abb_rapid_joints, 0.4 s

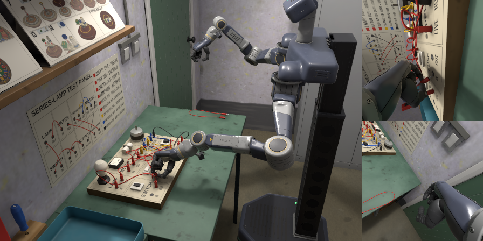R joints 47 78 -44 85 69 -96 -1, 555 -263 270, 1 0 -100, 90 43 1, 10, tips 17 29 106, 17 65 108, 6 44 74, -10 40 66, -22 39 59. L joints 85 70 -100 91 18 -36 -3, 547 516 62, 33 72 -61, -91 42 0, 0, tips 17 -36 105, 19 -57 107, 6 -45 63, -10 -43 56, -22 -42 51. Torso joints 572. Base. Camera 122 1402 874, 28 -82 -50, -95 -30 -5
T_ROB_R: MoveAbsJ [47.3,78.3,-44.2,85.3,69.4,-95.6,-0.5], vmax, fine, tool0;
T_ROB_R: g_MoveTo 10.4;
T_ROB_R: Set_thumb [17.3,29.1,106.1];
T_ROB_R: Set_index [17.4,65.2,108.1];
T_ROB_R: Set_middle [6.5,43.8,74.1];
T_ROB_R: Set_ring [-9.8,40.0,65.8];
T_ROB_R: Set_little [-21.7,39.5,59.4];
T_ROB_L: MoveAbsJ [84.6,69.7,-100.1,91.1,18.0,-35.7,-3.3], vmax, fine, tool0;
T_ROB_L: g_MoveTo 0.0;
T_ROB_L: Set_thumb [16.7,-36.4,105.2];
T_ROB_L: Set_index [19.2,-56.6,107.2];
T_ROB_L: Set_middle [6.5,-44.7,62.7];
T_ROB_L: Set_ring [-10.0,-42.9,56.0];
T_ROB_L: Set_little [-21.9,-41.8,50.6];
Set_torso [572.4];
Set_base [0.0,0.0,0.0];

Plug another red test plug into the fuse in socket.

T_ROB_R: MoveAbsJ [47.2,78.3,-44.2,85.2,69.4,-95.6,-0.5], vmax, fine, tool0;
T_ROB_R: g_MoveTo 10.2;
T_ROB_R: Set_thumb [16.9,29.5,106.2];
T_ROB_R: Set_index [17.1,65.0,108.0];
T_ROB_R: Set_middle [6.5,43.9,74.3];
T_ROB_R: Set_ring [-9.9,40.1,65.7];
T_ROB_R: Set_little [-21.5,39.5,59.2];
T_ROB_L: MoveAbsJ [84.8,68.6,-100.5,91.3,16.9,-35.8,-3.1], vmax, fine, tool0;
T_ROB_L: Set_thumb [19.7,-50.4,98.2];
T_ROB_L: Set_index [22.2,-42.6,99.2];
T_ROB_L: Set_middle [6.5,-44.6,63.2];
T_ROB_L: Set_ring [-10.1,-43.2,56.0];
T_ROB_L: Set_little [-21.4,-41.4,50.9];
Set_base [0.0,-0.1,0.0];
